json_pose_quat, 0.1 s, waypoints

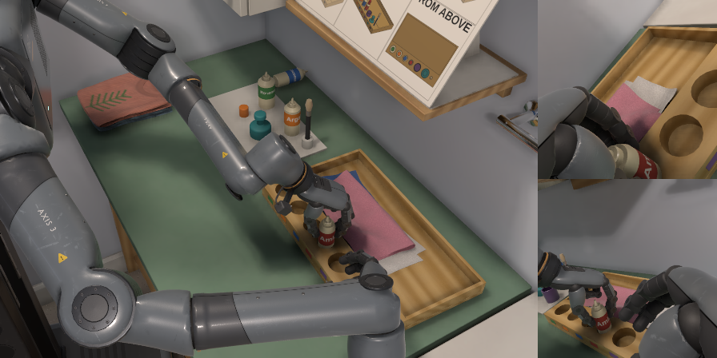R 527 -362 178, -32 70 -64, 87 48 8, 50, tips 16 14 124, 27 80 124, 6 80 125, -16 80 121. L 585 -177 76, 1 0 -100, -99 14 0, 24, tips 18 -25 124, 25 -66 125, 6 -65 124, -14 -43 57. Camera 261 -930 991, 19 70 -69, 96 -27 -1
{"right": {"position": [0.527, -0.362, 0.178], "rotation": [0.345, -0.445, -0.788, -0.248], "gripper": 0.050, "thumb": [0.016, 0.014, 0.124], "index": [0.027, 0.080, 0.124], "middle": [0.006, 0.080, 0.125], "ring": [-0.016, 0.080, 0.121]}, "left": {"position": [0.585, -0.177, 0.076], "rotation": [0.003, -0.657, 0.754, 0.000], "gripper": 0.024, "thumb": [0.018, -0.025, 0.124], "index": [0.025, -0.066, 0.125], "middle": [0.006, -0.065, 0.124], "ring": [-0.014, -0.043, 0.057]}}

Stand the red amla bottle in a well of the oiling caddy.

{"right": {"position": [0.528, -0.362, 0.177], "rotation": [0.342, -0.445, -0.789, -0.249], "index": [0.026, 0.080, 0.124], "ring": [-0.015, 0.080, 0.121]}, "left": {"position": [0.585, -0.176, 0.074], "rotation": [0.006, -0.657, 0.754, 0.002], "gripper": 0.010, "thumb": [0.018, -0.033, 0.122], "index": [0.025, -0.061, 0.123], "middle": [0.006, -0.062, 0.123], "ring": [-0.013, -0.042, 0.057]}}
